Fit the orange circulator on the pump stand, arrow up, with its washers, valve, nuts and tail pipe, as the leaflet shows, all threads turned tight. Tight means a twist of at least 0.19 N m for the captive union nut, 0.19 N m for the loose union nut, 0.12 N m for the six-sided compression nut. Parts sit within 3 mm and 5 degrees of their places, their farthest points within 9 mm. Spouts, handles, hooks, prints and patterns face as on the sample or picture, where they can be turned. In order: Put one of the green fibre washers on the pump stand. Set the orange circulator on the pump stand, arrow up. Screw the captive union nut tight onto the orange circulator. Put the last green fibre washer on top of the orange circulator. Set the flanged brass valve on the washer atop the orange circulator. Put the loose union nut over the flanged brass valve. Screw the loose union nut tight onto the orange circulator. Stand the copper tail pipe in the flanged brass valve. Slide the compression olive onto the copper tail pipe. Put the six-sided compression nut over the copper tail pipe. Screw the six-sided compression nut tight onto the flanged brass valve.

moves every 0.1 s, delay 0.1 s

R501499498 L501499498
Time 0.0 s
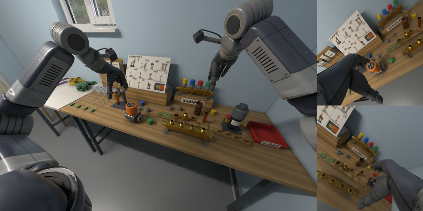C534 R559545357500600500534500594096t515488623i521606624m504606625r487607622l472604602e590538281 L455555359500600500466500406096t515512623i521394624m504394625r488393622l472396602e396551299 E520535

hold
Li501500500r500511501l500502501
Li502500500m501500500r500542494l502524507
Li502500500m502500500r502563467l506554496
Lr503550448l507561468
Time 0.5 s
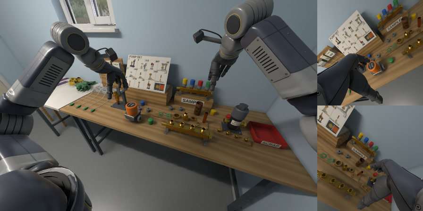C534 R559544357500600500534500594096t515488623i521606624m504606625r487607622l472604602e590538281 L455555359500600500466500406096t515512623i522395624m505394625r487423620l473411608e396551299 E520535

Lr502523457l505538455
Ll501510466
Ll500499484
Lr500500498
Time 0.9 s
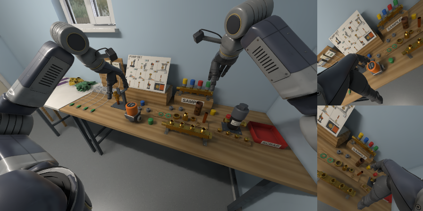C534 R559544357500600500534500594096t515488623i521606624m504606625r487607622l472604602e590538281 L455555359500600500466500406096t515512623i523394624m506394625r490461570l478461563e396551299 E520535

Lr500499496l501500496
Ri501500500r500489501l500498501
Ri502500500m501500500r500458494l502476507 Lr500500498l500500499
Ri502500500m502500500r502437467l506446496 Lr500500499
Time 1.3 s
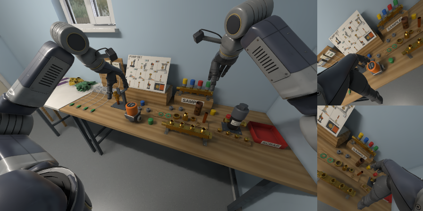C534 R559544357500600500534500594096t515488623i522605624m504606625r487590622l472597606e590538281 L455555359500600500466500406096t515512623i523394624m506394625r490460567l479461559e396551299 E520535

Rm502500500r503450448l507439468
Rl505462455
Rl501489465
Rl500500486
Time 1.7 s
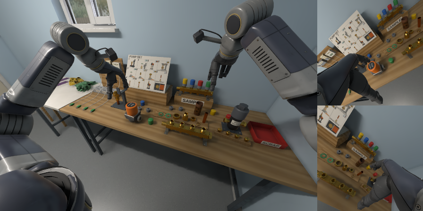C534 R559544357500600500534500594096t515488623i523606624m506606625r490540572l479537570e590538281 L455555359500600500466500406096t515512623i523394624m506394625r490460566l478461559e396551299 E520535

Rr500500495l501500495
R501498498l501501496 L500497499
R501493498r500501497l500501497e499494501 L500492499e501493501
R500486498e500486501 L501486498e500486501
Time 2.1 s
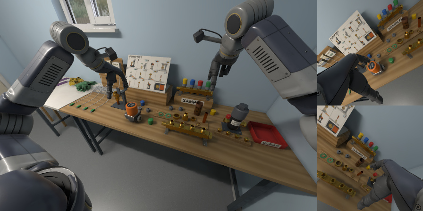C534 R559544357500600500534500594096t515488623i523606624m506606625r490540567l479539560e590538281 L455554359500600500466500406096t515512623i523394624m506394625r490460566l478461559e396551299 E520535

R500480498e500480501 L501480498e500480501
R501475498e498477501 L501475498e501477501
R501473498e496476500 L501472498e502475502
R501476499e497478500 L501475498e502478502
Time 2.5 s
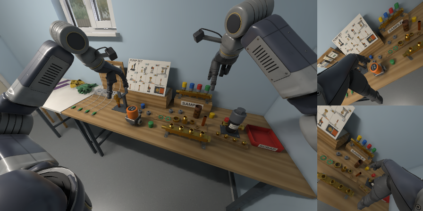C534 R559543357500600500534500594096t515488623i523606624m506606625r490540566l479539560e589537281 L455553359500600500466500406096t515512623i523394624m506394625r490460566l478461559e396550299 E520535

R501479499e498481501 L501479498e501481502
R500480498e499481501 L501480499e501481501
R500482498e500482501 L501481499e500482501
R501480498e500481501 L500480498e500481501
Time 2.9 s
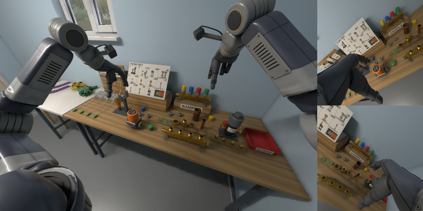C534 R559543357500600500534500594096t515488623i523606624m506606625r490540566l479539560e589537281 L455553359500600500466500406096t515512623i523394624m506394625r490460566l478461559e397550299 E520535

R501478498e500479500 L501478498e500479501
R501478498e499479500 L501478498e501478501
R501480498e499481501 L501480498e501480501
R501481498e500482501 L500480498e501481501
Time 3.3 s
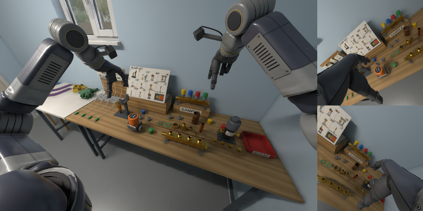C534 R559543357500600500534500594096t515488623i523606624m506606625r490540566l479539560e589537281 L455553359500600500466500406096t515512623i523394624m506394625r490460566l478461559e397550299 E520535

R501483498e501482501 L500482499e500482501
R501488498e502487500 L501488498e499487500
Re501494501 L501495498
hold
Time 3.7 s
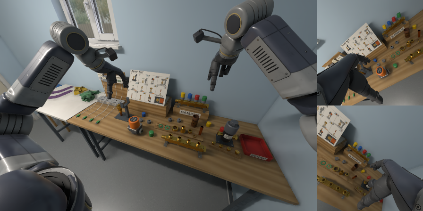C534 R559545357500600500534500594096t515488623i523606624m506606625r490540566l479539560e590538281 L455555359500600500466500406096t515512623i523394624m506394625r490460566l478461559e396552299 E520535

hold
hold
hold
E498501
E481508
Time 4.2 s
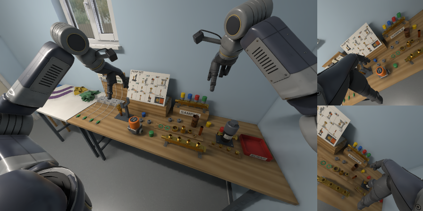C534 R559545357500600500534500594096t515488623i523606624m506606625r490540566l479539560e590538281 L455555359500600500466500406096t515512623i523394624m506394625r490460566l478461559e396552298 E520535

E452520
E421533
E399541
E396543
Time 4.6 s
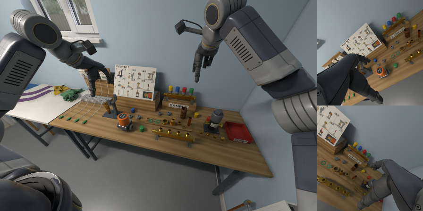C538 R537543365500600500518500598096t515488623i523606624m506606625r490540566l479539560e580536296 L434553350500600500482500402096t515512623i523394624m506394625r490460566l478461559e386550281 E510539

E413536
E445523
hold
hold
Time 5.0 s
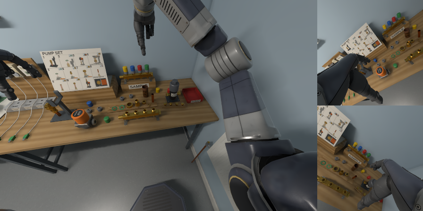C548 R481540370500600500479500598096t515488623i523606624m506606625r490540566l479539560e548533322 L392550317500600500521500402096t515512623i523394624m506394625r490460566l478461559e374546234 E488548

hold
hold
hold
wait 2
Le499511512
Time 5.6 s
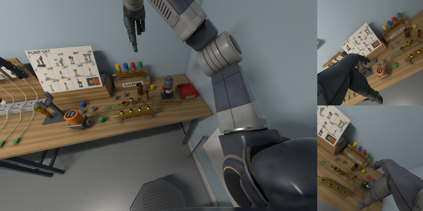C548 R476539370500600500475500597096t515488623i523606624m506606625r490540566l479539560e545533324 L389550313500600500525500403096t515512623i523394624m506394625r490460566l478461559e374546230 E486549

Le499519523
Le500524528
Le501521524
hold
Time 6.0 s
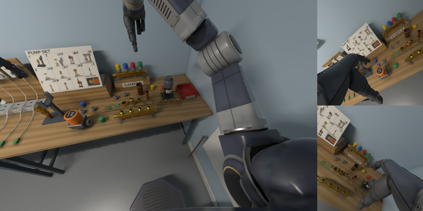C548 R476539370500600500475500597096t515488623i523606624m506606625r490540566l479539560e545532324 L389549313501600500525500403096t515512623i523394624m506394625r490460566l478461559e374553237 E486549

hold
hold
hold
hold
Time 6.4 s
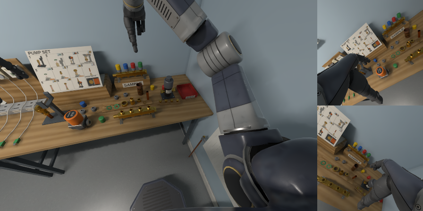C548 R476540370500600500475500597096t515488623i523606624m506606625r490540566l479539560e545533324 L389550313500600500525500403096t515512623i523394624m506394625r490460566l478461559e374556240 E486549

hold
Re492507502
Re489514503
Re488515503
hold
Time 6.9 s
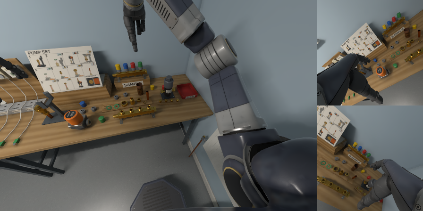C548 R476539370500600500475500597096t515488623i523606624m506606625r490540566l479539560e541537325 L389549313500600500525500403096t515512623i523394624m506394625r490460566l478461559e374556240 E486549

Re495505501
hold
hold
hold
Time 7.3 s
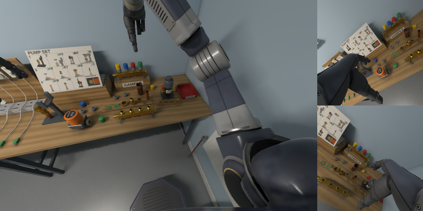C548 R476539370500600500475500597096t515488623i523606624m506606625r490540566l479539560e540538326 L389549313500600500525500403096t515512623i523394624m506394625r490460566l478461559e374556240 E486549

hold
B501504500
B503509500
B506514500
B508518500
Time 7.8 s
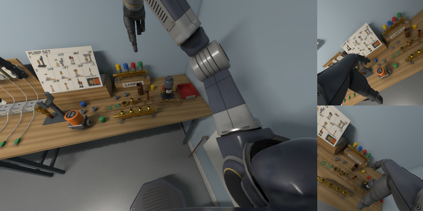C548 R476539370500600500475500597096t515488623i523606624m506606625r490540566l479539560e539538326 L389549313500600500525500403096t515512623i523394624m506394625r490460566l478461559e373556240 E486549

B510523500
B511528499
B513533499
B514537500
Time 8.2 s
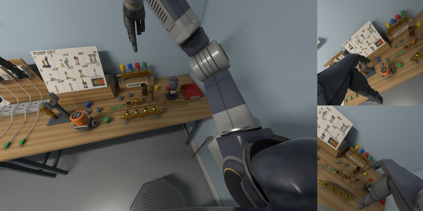C548 R476539370500600500475500597096t515488623i523606624m506606625r490540566l479539560e540538325 L389549313500600500525500403096t515512623i523394624m506394625r490460566l478461559e374556240 E486549

B516540500
B518544499
B519548499
B520551500
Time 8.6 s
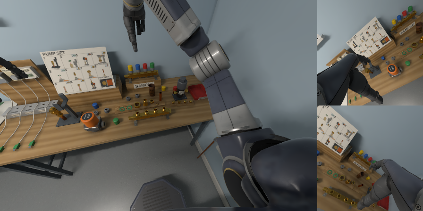C548 R476539370500600500475500597096t515488623i523606624m506606625r490540566l479539560e537538326 L389549313500600500525500403096t515512623i523394624m506394625r490460566l478461559e371556241 E486549

B521554500
R500499498 B523556499
B524558499
B524560499
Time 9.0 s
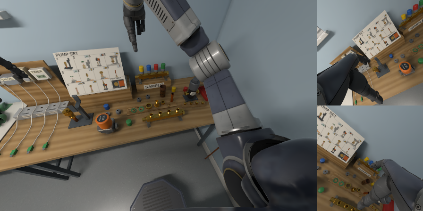C548 R476539370500600500475500597096t515488623i523606624m506606625r490540566l479539560e540538326 L389549313500600500525500403096t515512623i523394624m506394625r490460566l478461559e374556240 E486549

B524562499
B525563499
B526564500
B526564500
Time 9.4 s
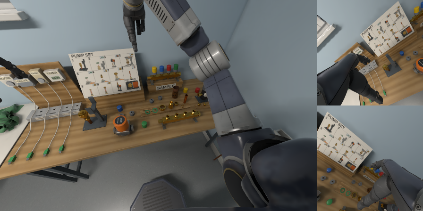C548 R476539370500600500475500597096t515488623i523606624m506606625r490540566l479539560e540538325 L389549313500600500525500403096t515512623i523394624m506394625r490460566l478461559e374556240 E486549

B525564499
B525564499
B525563499
B525561499
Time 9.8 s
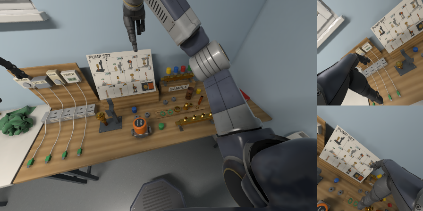C548 R476539370500600500475500597096t515488623i523606624m506606625r490540566l479539560e540538325 L389550313500600500525500403096t515512623i523394624m506394625r490460566l478461559e374556240 E486549

B524559499
B523558500
B522556500
B521553499
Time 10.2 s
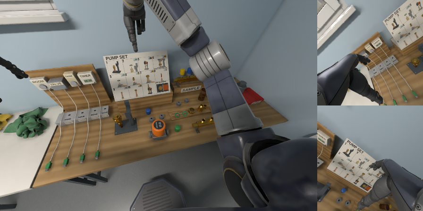C548 R476539370500600500475500597096t515488623i523606624m506606625r490540566l479539560e537538326 L390550313500600500525500403096t515512623i523394624m506394625r490460566l478461559e371556240 E486549

B520549499
B518546499
B517543500
B516539500
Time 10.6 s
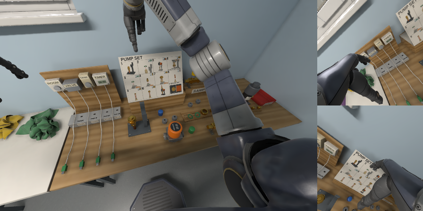C548 R477539370500600500475500597096t515488623i523606624m506606625r490540566l479539560e541538325 L390550313500600500525500403096t515512623i523394624m506394625r490460566l478461559e375556240 E486549

B514535499
B512531499
B510526500
B509521500
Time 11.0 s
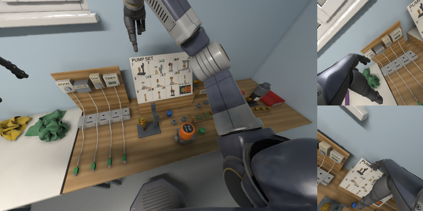C548 R477539370500600500475500597096t515488623i523606624m506606625r490540566l479539560e541538325 L390550313500600500525500403096t515512623i523394624m506394625r490460566l478461559e375555240 E486549

B507517500
B505512500
B503507500
hold
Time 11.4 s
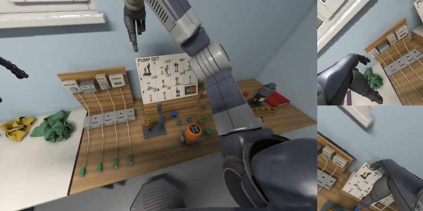C548 R477539370500600500475500597096t515488623i523606624m506606625r490540566l479539560e541538325 L390550313500600500525500403096t515512623i523394624m506394625r490460566l478461559e375555240 E486549

hold
R517507500t500502501i500497501m500498500
R530516501t500510501i500487501m500490500
R540522503t500511501i500486501m500488500
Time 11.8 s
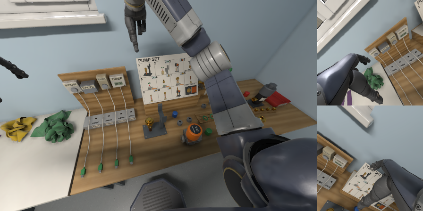C548 R479540370500600500475500597096t515488623i523605624m506606625r490540566l479539560e543540326 L390549313500600500525500403096t515512623i523394624m506394625r490460566l478461559e374555240 E486549

R545525503t500514501i501489500m500488500
R547526503t500512500i501491500m500488500e544526500
R548525502500499500500t500505500i500496500m500494500e550517494
R548525502t500505500i500496500m500495500e549517490
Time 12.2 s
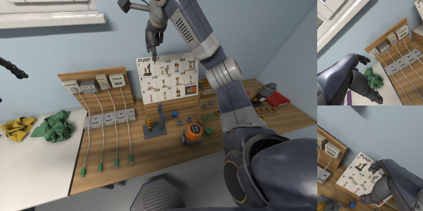C548 R497551371500600500475500597071t515504625i524589626m506591625r490540566l479539560e561551328 L389550313500600500525500403096t515512623i523394624m506394625r490460566l478461559e374556240 E486549

R548526502t500504500i500499500r500500499
R547526503t500515499i499494500m500493499r500500498l500501498
R547526503t500502500i500499500m500498500r500500499l501500500
R547525503t500497500r500500501l500500501
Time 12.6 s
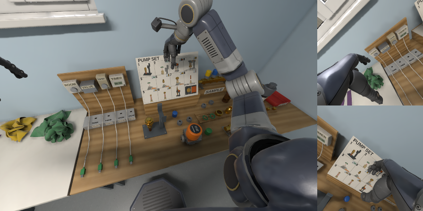C548 R520564373500600500474500597053t515515624i523583626m506583625r490540565l478539558e584564321 L389549313500600500525500403096t515512623i523394624m506394625r490460566l478461559e374555240 E486549

R547525503t500494500r500500501e531525478
R547526503
R547526502t500499500
R547526502500499500500
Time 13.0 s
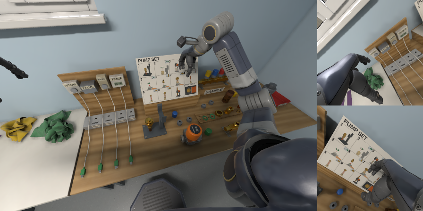C548 R538575375500600500474500597060t515510624i524584626m506584625r490540566l478539560e594573313 L389550313500600500525500403096t515512623i523394624m506394625r490460566l478461559e374556240 E486549

R547525503
R546526503e517518475
R546526503
R546525502
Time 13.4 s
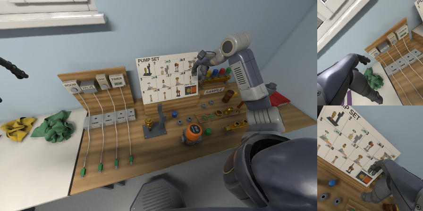C548 R559587376500600500473500596060t515509624i524584626m506584625r490540566l478539560e602584302 L389550313500600500525500403096t515512623i523394624m506394625r490460566l478461559e374556240 E486549

R546525502e504519482
R546526503
R546526503
R545528501
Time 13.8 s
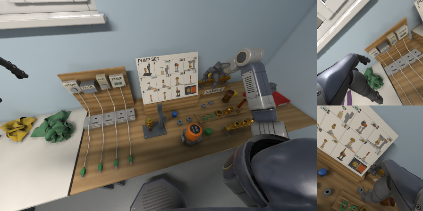C548 R579598378499600500473500596060t515509624i524584626m506584625r490540566l478539560e605592293 L389549313500600500525500403096t515512623i523394624m506394625r490460566l478461559e374556240 E486549

R542531500500499500500
R535537497
R528543494e498517483
R518547491e495521481
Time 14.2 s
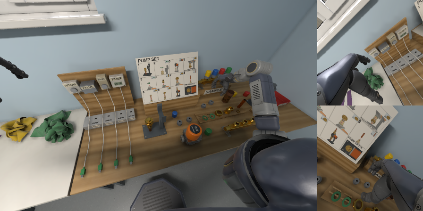C548 R598613378499600500472500596060t515509624i524584626m506584625r490540566l478539560e605597286 L389549313500600500525500403096t515512623i523394624m506394625r490460566l478461559e374556240 E486549

R510549489e490524481
R505550487e487524481
R503548487e487522483
R502539490e489517487
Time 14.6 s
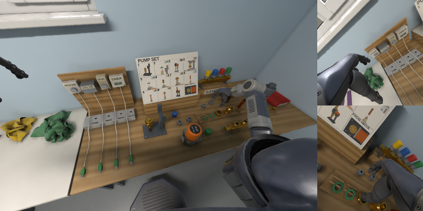C548 R603635374499600500473500596060t515509624i524584626m506584625r490540566l478539560e602607278 L389549313500600500525500403096t515512623i523394624m506394625r490460566l478461559e374556240 E486549

R502528492
R500515495
hold
R500499499
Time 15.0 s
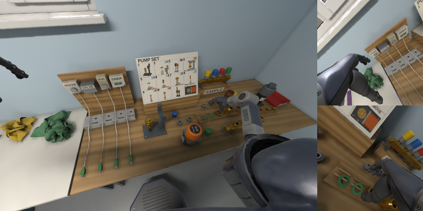C548 R604648371499600500472500596060t515509624i524584626m506584625r490540566l478539560e598613273 L389549313500600500525500403096t515512623i523394624m506394625r490460566l478461559e374556240 E486549

hold
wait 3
R500498499
hold
hold
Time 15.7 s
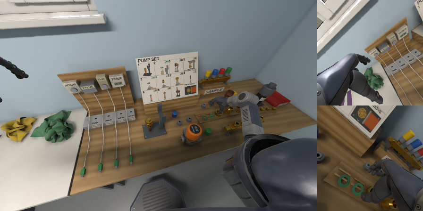C548 R604648371500600500473500596060t515509624i524584626m506584625r490540566l478539560e598613273 L389549313500600500525500403096t515512623i523394624m506394625r490460566l478461559e374556240 E486549

hold
R501514497501501499500
R502529495501502499500
R502535495
R501533497
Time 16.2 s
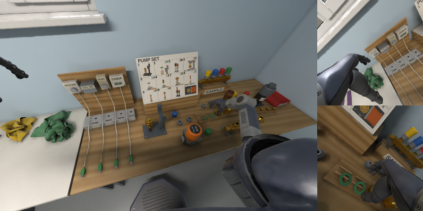C548 R605654370500600500474500597060t515509624i524584626m506584625r490540566l478539560e596616272 L389549313500600500525500403096t515512623i523394624m506394625r490460566l478461559e374556240 E486549

R500526499
R500516499
R500507499
hold
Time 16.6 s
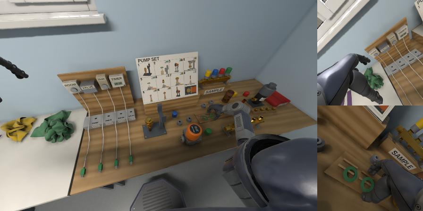C548 R605666370500600500474500597060t515509624i524584626m506584625r490540566l478539560e592618271 L389549313500600500525500403096t515512623i523394624m506394625r490460566l478461559e374556240 E486549

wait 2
R500501499
R500502499499500501500
Rm501501500
R500502499499500500500
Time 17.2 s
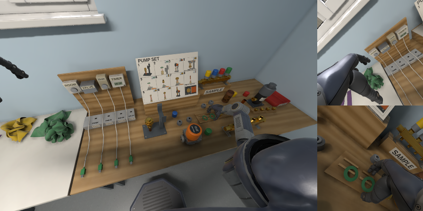C548 R605666370500600500474500597060t515509624i524584626m506584625r490540566l478539560e592618272 L389549313500600500525500403096t515512623i523394624m506394625r490460566l478461559e374556241 E486549

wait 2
R500501500
R499499502
R498499504
R499499506
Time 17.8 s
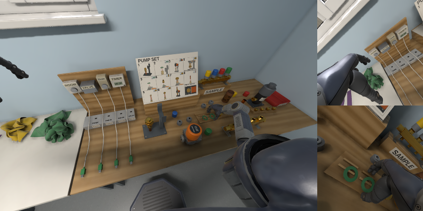C548 R604666371500600500474500597060t515509624i524584626m507585625r490540566l478539560e593618273 L389549313500600500525500403096t515512623i523394624m506394625r490460566l478461559e374556241 E486549

R499500506e504495505
R498500505m499500501
hold
R500500499
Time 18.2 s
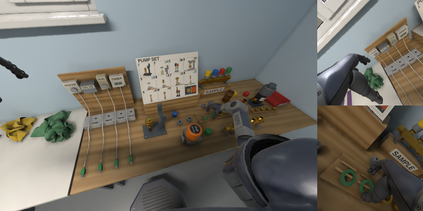C548 R604666373500600500474500597060t515509624i524584626m507584625r490540566l478539560e594616274 L389549313500600500525500403096t515512623i523394624m506394625r490460566l478461559e374556241 E486549

R501500495m500501500
R502500492
hold
hold
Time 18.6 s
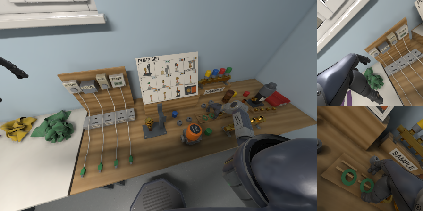C548 R604666372500600500474500597061t515509624i524584626m506585626r490540566l478539560e594617273 L389549313500600500525500403096t515512623i523394624m506394625r490460566l478461559e374556240 E486549

hold
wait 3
R500500498
hold
hold
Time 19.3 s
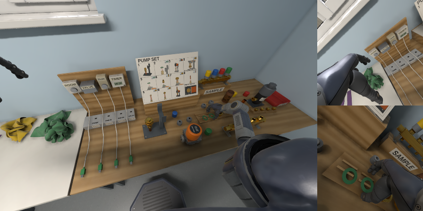C548 R604666371500600500474500597061t515509624i524584626m506585625r490540566l478539560e593617273 L389549313500600500525500403096t515512623i523394624m506394625r490460566l478461559e374556240 E486549

hold
R500501500t500505500i500496500m500495500
R499501500
Rt500505500i500495500m500495500
Rt500504500i500495500m500495500
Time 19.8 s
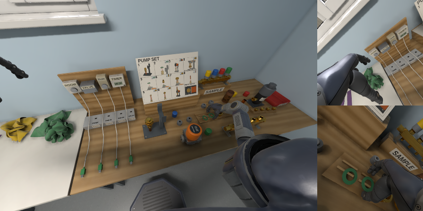C548 R604666372500600500474500597054t515513624i524581626m506582625r490540566l478539560e593617273 L389549313500600500525500403096t515512623i523394624m506394625r490460566l478461559e374556241 E486549

Rt500504500i500495500m500495500
Rt500504500i500495500m500495500
Rt500504500i500494500m500495500
Rt500504500i500494500m500495500
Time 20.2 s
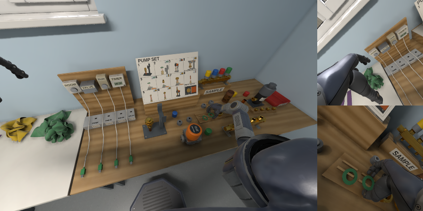C548 R604666372500600500474500597044t515517624i524577626m506576625r490540566l478539560e593617273 L389549313500600500525500403096t515512623i523394624m506394625r490460566l478461559e374556241 E486549

Rt500504500i500494500m500495500
Rt500499500i500493500m500499500
Ri500493500
Ri500493500
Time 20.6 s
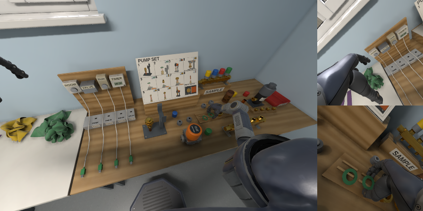C548 R604666372500600500474500597040t515518625i524571626m506573626r490540566l478539560e593617273 L389549313500600500525500403096t515512623i523394624m506394625r490460566l478461559e374556241 E486549

Rt500503499i499497499m500499499
Rt500508499i499496498m500497499r500500499l501500499
Rt501513498i499494498m500495499r500500497l501500497
Rt501513498i499492498m500494499
